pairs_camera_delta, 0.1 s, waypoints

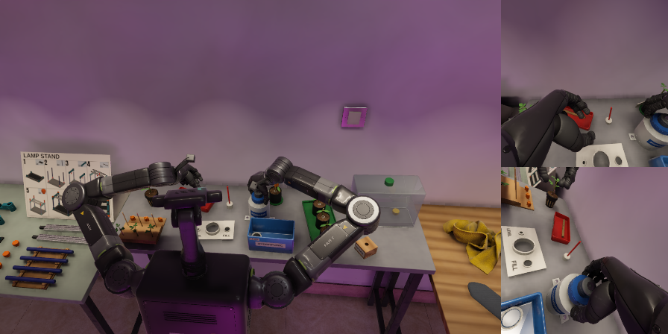R 34 114 1351, 5 76 64, -61 -49 63, 64, tips 15 7 124, 21 86 126, 4 86 125, -12 86 122, -28 88 109. L -191 63 1289, 52 57 63, 24 61 -75, 33, tips 15 -23 124, 24 -71 125, 6 -70 125, -10 -40 66, -21 -39 59. Base. Camera 1089, -5 -77 -64

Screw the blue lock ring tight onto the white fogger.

R: position x=+0 y=+0 z=+0 rotation rx=+0.0 ry=+1.6 rz=+1.3 grip=-11 thumb thumb_x=+0 thumb_y=+4 thumb_z=+0 index index_x=+0 index_y=-6 index_z=+0 middle middle_x=+0 middle_y=-4 middle_z=+0 ring ring_x=+0 ring_y=-5 ring_z=+0 little little_x=+0 little_y=-5 little_z=+0 | L: position x=+0 y=+0 z=+0 grip=-1 thumb thumb_x=+0 thumb_y=+0 thumb_z=+0 index index_x=+0 index_y=-1 index_z=+0 middle middle_x=+0 middle_y=+0 middle_z=+0 ring ring_x=+0 ring_y=-1 ring_z=-1 little little_x=-1 little_y=+0 little_z=+0 | base forward=+0 left=+1 turn_left=+0.0
